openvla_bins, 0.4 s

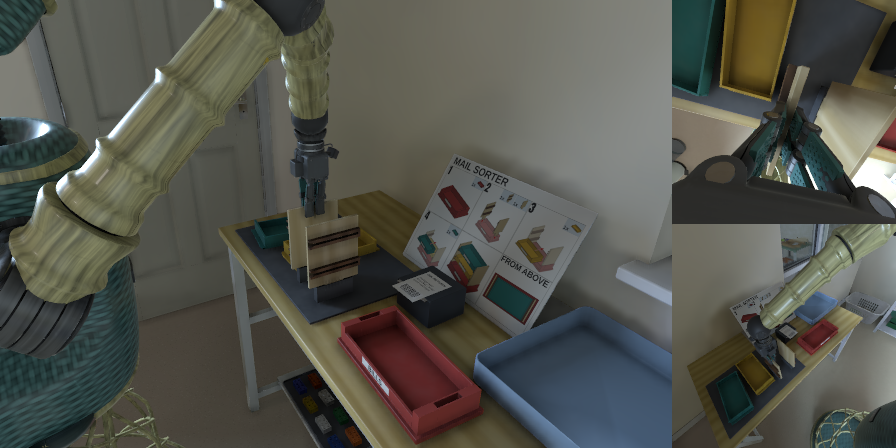R -57 -40 1224, 1 89 45, 48 39 -79, 7. Camera 1522, -1 -89 -45

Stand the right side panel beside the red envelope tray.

128 118 123 128 128 128 1
